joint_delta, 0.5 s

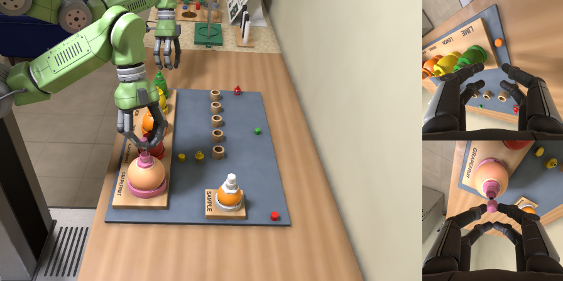R joints -11 -43 82 81 38 -146 30, 422 -213 1049, 18 -30 -94, 87 50 0, 14, tips 18 -15 146, 18 15 146, -18 8 144, -18 -7 144. L joints 28 -23 74 55 82 -146 -72, 438 284 973, 5 -39 -92, 36 87 -34, 30, tips 18 23 147, 18 -23 146, -18 -23 147, -18 23 147. Torso joints 808. Base. Camera 519 -843 1604, 6 76 -65, 100 -3 6

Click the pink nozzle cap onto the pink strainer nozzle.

R500505488500493510494486t500503499i500496499m500503501r500497501 L597544419451660437101499t500500500i500500500m500500500r500500500 T505 B500500500
